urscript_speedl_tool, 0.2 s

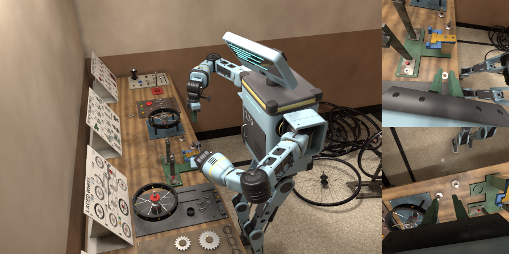R 5 992 1495, -2 100 0, 25 1 -97, 34. L 37 1037 1139, -6 75 66, 100 1 8, 15. Base. Camera 1166, -1 58 82, 100 1 0

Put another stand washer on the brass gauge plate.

speedl(in_tool([0.000, 0.000, 0.000, 0.00, 0.00, 0.00]), a=5) # right
rq_move(177) # right
speedl(in_tool([0.208, -0.040, 0.117, -0.15, 0.01, 0.16]), a=5) # left
rq_move(228) # left
set_base([0.000, 0.000, 0.00])
